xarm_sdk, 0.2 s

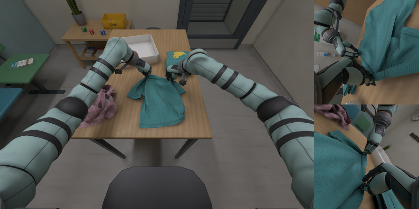R 601 -70 862, 11 0 -99, 67 74 7, 0, tips 12 34 104, 18 45 105, 2 42 106. L 638 62 868, 39 0 -92, 16 98 7, 0, tips 16 -38 105, 20 -49 107, 5 -35 101. Base. Head 0 48. Camera 157 0 1317, 54 0 -84, 0 -100 0
right.set_servo_cartesian([601.5, -70.5, 861.9, 175.8, 4.6, 137.7])
right.set_gripper_position(0)
right.move_thumb(12.1, 34.5, 103.7)
right.move_index(17.9, 45.5, 104.9)
right.move_middle(2.1, 42.1, 105.6)
left.set_servo_cartesian([638.2, 62.1, 868.4, 175.8, 22.7, 168.9])
left.set_gripper_position(0)
left.move_thumb(16.3, -38.0, 105.0)
left.move_index(19.7, -48.7, 107.3)
left.move_middle(4.9, -35.5, 101.0)
base.move(0.0, 0.0, 0.0)
head.move(0.1, 47.9)

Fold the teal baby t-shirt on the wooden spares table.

right.set_servo_cartesian([614.4, -70.6, 851.2, 176.5, 3.8, 139.3])
right.move_thumb(17.5, 66.4, 84.7)
right.move_index(16.0, 23.4, 92.7)
right.move_middle(5.0, 28.3, 97.5)
left.set_servo_cartesian([651.8, 62.0, 854.6, 175.2, 23.2, 168.9])
left.move_thumb(17.5, -73.9, 82.8)
left.move_index(14.4, -17.7, 91.2)
left.move_middle(4.0, -32.4, 99.0)
